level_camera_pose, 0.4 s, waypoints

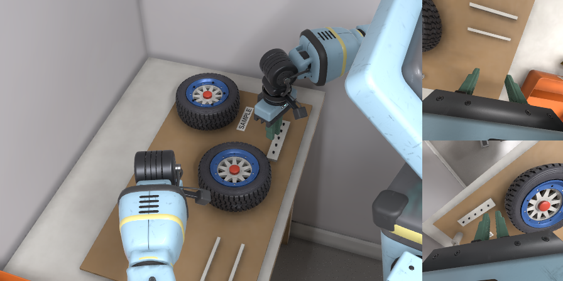R 122 960 904, -1 100 0, -66 -1 -75, 14. L -129 930 593, 0 100 -1, -33 -1 -94, 57. Base. Camera 1078, -3 74 68, 100 4 0
R531740476499600500434499425014 L468732398500600499467499406057 B500500500

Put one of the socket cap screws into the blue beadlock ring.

R533755478499600500417499445014
